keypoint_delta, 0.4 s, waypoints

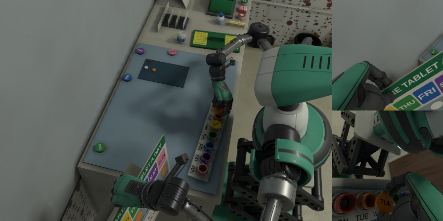R 254 1067 830, -21 97 -15, 58 0 -81, 37, tips 15 21 124, 24 73 125, 7 73 125, -10 43 56, -22 42 51. L -80 807 325, -13 99 6, 89 14 -43, 0, tips 15 -39 124, 24 -53 125, 5 -53 125, -10 -43 56, -22 -42 51. Base. Camera 1172, 2 79 61, 100 -2 0

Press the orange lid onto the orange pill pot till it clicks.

R510503499510501486494500509t501513497i499493499m500494498r500499500l500500500 L500499500500501501499501500t501489497i498506497m500507496r500500500l500500500 B500500500
